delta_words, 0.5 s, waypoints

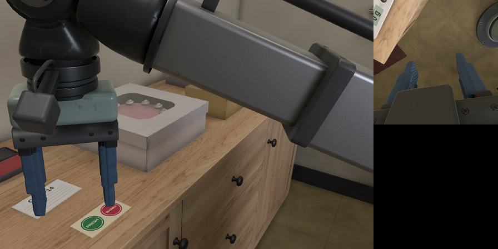R -113 229 322, 0 100 0, 96 0 29, 61. Camera 467, 2 40 92, 100 -4 0

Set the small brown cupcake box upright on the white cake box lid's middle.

R right 46 down 9 away 192 ccw 8 close 23
